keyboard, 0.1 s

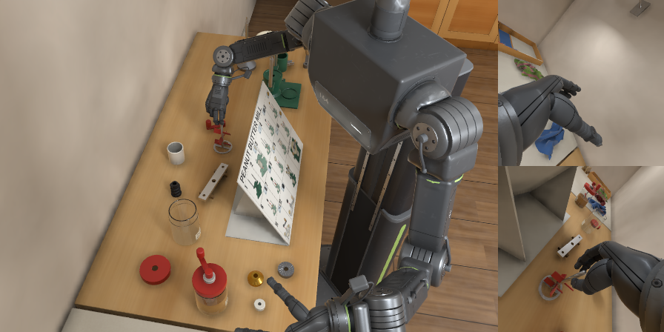R -86 1036 1130, 0 100 0, -27 0 -96, 16, tips 13 26 104, 20 55 105, 5 54 105, -9 34 55, -18 33 49. L 15 712 327, -85 3 53, 52 -9 85, 81, tips 13 10 103, 18 -89 104, 3 -89 105, -11 -90 102, -24 -88 86. Base. Camera 1972, 0 75 66, 100 0 0

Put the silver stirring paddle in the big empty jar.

R> thumb 0 2 0 index 0 -1 0 middle 0 -2 0
